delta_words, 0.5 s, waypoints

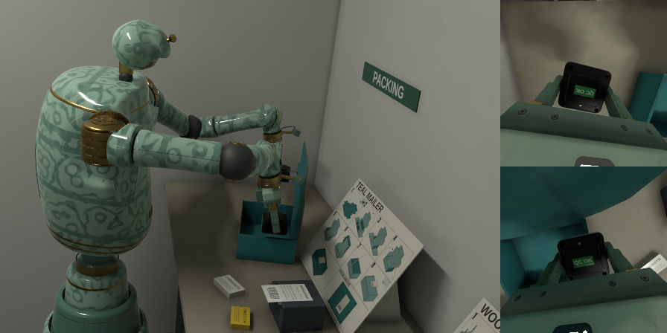R 149 742 1585, 25 97 0, -2 1 -100, 75. L 179 744 2013, 28 96 -2, -8 0 -100, 75. Base. Camera 869, 3 34 94, 100 -10 0

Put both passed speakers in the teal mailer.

R right 23 down 57 away 67 cw 1 close 19 L left 23 up 2 near 58 ccw 2 close 19 B500500500
